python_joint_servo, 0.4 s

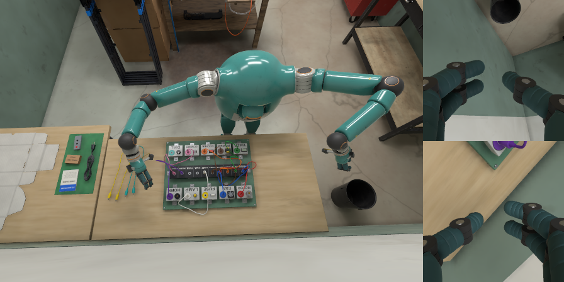R joints 15 73 30 94 82 -76 -48, 508 -549 985, 63 15 -76, 48 69 54, 21, tips 0 -19 145, 12 19 147, -12 19 147. L joints 135 89 -115 124 75 -98 26, 448 421 1018, 19 61 -77, -87 46 15, 18, tips 0 18 145, 12 -17 146, -12 -18 147. Torso joints 436. Base. Camera 690 -234 1951, -38 1 -93, 3 100 -1
right.servo_j([0.262, 1.282, 0.528, 1.641, 1.438, -1.323, -0.829])
right.gripper.move(0.021)
right.move_thumb(0.000, -0.019, 0.145)
right.move_index(0.012, 0.019, 0.147)
right.move_middle(-0.012, 0.019, 0.147)
left.servo_j([2.357, 1.548, -2.010, 2.160, 1.313, -1.703, 0.451])
left.gripper.move(0.018)
left.move_thumb(0.000, 0.018, 0.145)
left.move_index(0.012, -0.017, 0.146)
left.move_middle(-0.012, -0.018, 0.147)
torso.move(0.436)
base.move(0.000, 0.000, 0.000)

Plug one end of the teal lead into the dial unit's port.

right.servo_j([0.200, 1.179, 0.627, 1.637, 1.333, -1.266, -0.323])
right.move_index(0.012, 0.020, 0.147)
left.gripper.move(0.019)
left.move_index(0.012, -0.017, 0.147)
